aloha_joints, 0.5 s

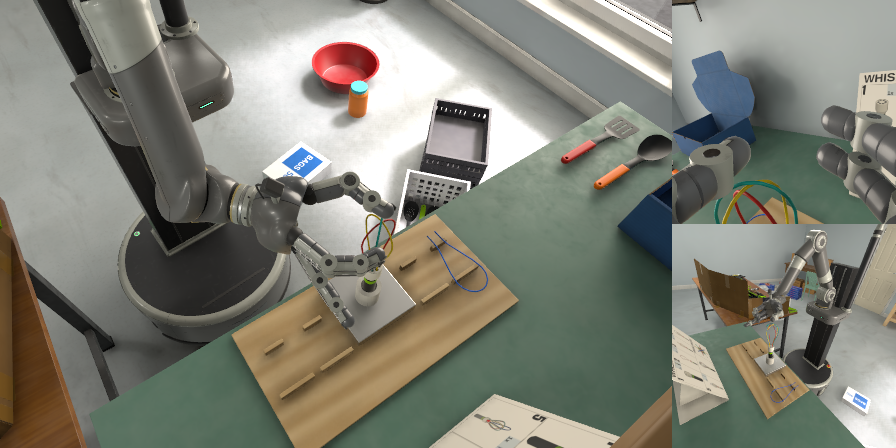R joints 9 27 -1 125 -28 -85 154, 702 93 310, 79 62 -2, 58 -75 -31, 50, tips 0 -38 176, 30 36 178, 0 36 178, -30 125 157. Torso joints 733. Base. Camera 930 -173 841, -43 36 -83, 62 78 2
[0.165, 0.476, -0.018, 2.181, -0.484, -1.479, 2.694, 0.33, 0.000, -0.038, 0.176, 0.030, 0.036, 0.178, 0.000, 0.036, 0.178, -0.030, 0.125, 0.157, 0.733, 0.000, 0.000, 0.000]

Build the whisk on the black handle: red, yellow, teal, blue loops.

[0.165, 0.536, -0.003, 2.159, -0.452, -1.495, 2.660, 0.33, 0.000, -0.038, 0.176, 0.030, 0.035, 0.178, 0.000, 0.036, 0.178, -0.030, 0.124, 0.158, 0.733, 0.000, 0.000, 0.000]
